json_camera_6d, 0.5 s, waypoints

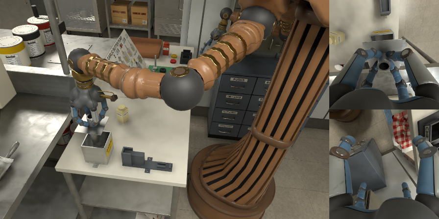R 379 -439 1799, -12 72 68, -24 -69 68, 195, tips 0 -110 179, 109 0 179, 0 109 179, -109 0 179. L -302 48 999, -5 77 64, 54 56 -63, 27, tips 0 20 178, 22 0 178, 0 -26 179, -25 0 179. Base. Camera 926, 4 -76 -65
{"right": {"position": [0.379, -0.439, 1.799], "rotation": [-0.963, 0.084, -0.258, -0.243, -0.689, 0.683], "gripper": 0.195, "thumb": [0.000, -0.110, 0.179], "index": [0.109, 0.000, 0.179], "middle": [0.000, 0.109, 0.179], "ring": [-0.109, 0.000, 0.179]}, "left": {"position": [-0.302, 0.048, 0.999], "rotation": [0.843, -0.308, 0.442, 0.536, 0.562, -0.630], "gripper": 0.027, "thumb": [0.000, 0.020, 0.178], "index": [0.022, 0.000, 0.178], "middle": [0.000, -0.026, 0.179], "ring": [-0.025, 0.000, 0.179]}, "base": [0.000, 0.000, 0.000]}

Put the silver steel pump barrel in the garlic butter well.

{"right": {"position": [0.379, -0.439, 1.800], "rotation": [-0.962, 0.082, -0.259, -0.243, -0.689, 0.683], "gripper": 0.195, "thumb": [0.000, -0.110, 0.179], "index": [0.109, 0.000, 0.179], "middle": [0.000, 0.109, 0.179], "ring": [-0.109, 0.000, 0.179]}, "left": {"position": [-0.303, 0.101, 1.046], "rotation": [0.830, -0.259, 0.495, 0.547, 0.556, -0.626], "gripper": 0.013, "thumb": [-0.001, -0.005, 0.162], "index": [-0.014, -0.001, 0.153], "middle": [-0.002, 0.013, 0.152], "ring": [0.014, 0.000, 0.153]}, "base": [0.000, 0.000, 0.000]}
